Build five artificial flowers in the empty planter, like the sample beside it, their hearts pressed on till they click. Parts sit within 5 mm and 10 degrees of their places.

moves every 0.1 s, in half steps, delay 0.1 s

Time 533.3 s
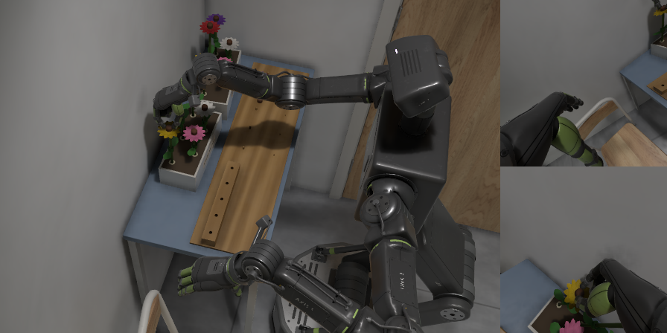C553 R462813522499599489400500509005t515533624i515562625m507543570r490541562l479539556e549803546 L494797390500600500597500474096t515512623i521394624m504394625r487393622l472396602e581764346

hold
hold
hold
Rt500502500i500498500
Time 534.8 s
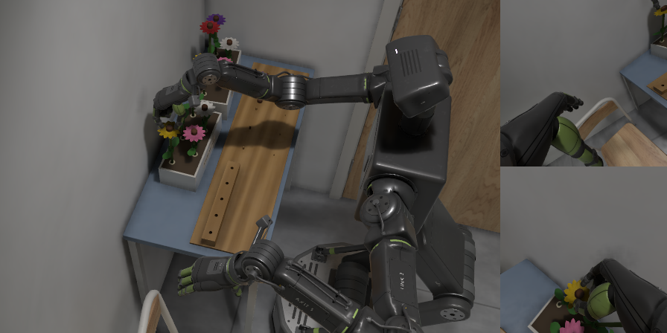C553 R462813522499599489400500509014t515526624i515568626m506543573r490541565l478539558e549804546 L494797391500600500597500474096t515512623i521394624m504394625r487393622l472396602e581764346

R505462508t500478500i499522500m500500501
R515446524
R526440540500502500500r500499500e504470543
R542444559501504502500e513466577
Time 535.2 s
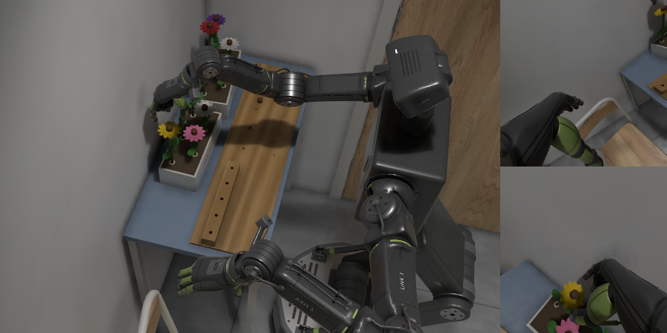C553 R463806524499599489400500509045t515506624i515589626m506543574r490541566l479539559e548800547 L494797390500600500597500474096t515512623i521394624m504394625r487393622l472396602e581764346

R556454573502508499500e525468591
R566468581502508499500e534488583
R569482582502508499500e540508570
R569496582501508497500
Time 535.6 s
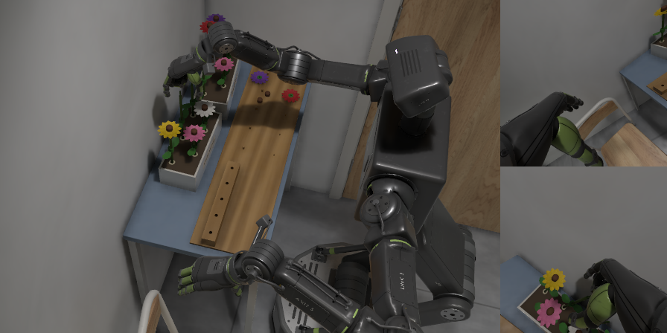C553 R474797538498600491401500514049t515503624i515591626m506543574r490540566l479539559e553795565 L494797391500600500597500474096t515512623i521394624m504394625r487393622l472396602e581764346

R569506582501510497500
R569514582502510499500
R570520581502508499500
R570526581502508499500
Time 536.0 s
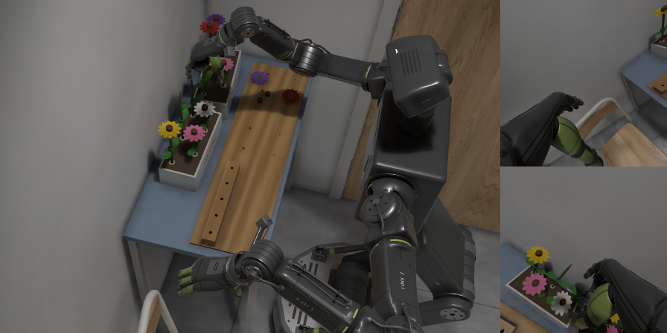C553 R490798557498600492402500521049t515503624i515591626m506543574r490540566l479539559e567802581 L494797391500600500597500474096t515512623i521394624m504394625r487393622l472396602e582764346

R568530580502508499500
R564534578502508499500
R563538576501510497500
R563544576501510497500
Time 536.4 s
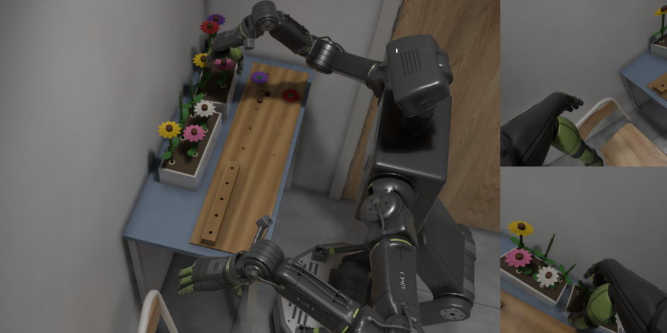C553 R502804572498600494404500527049t515503624i515591626m506543574r490540566l479539559e579807589 L494797391500600500597500474096t515512623i521394624m504394625r487393622l472396602e582764346

R561546577502508499500
R560550576503508498500
R559552574503508498500
R555556572502508499500
